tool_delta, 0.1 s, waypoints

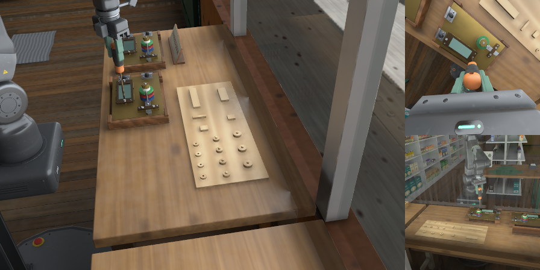R -296 611 1212, 0 100 0, 76 0 -65, 31. Base. Camera 815, -3 61 79, 100 4 0

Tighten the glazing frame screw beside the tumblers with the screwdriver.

R501501499500500394469 B500500500
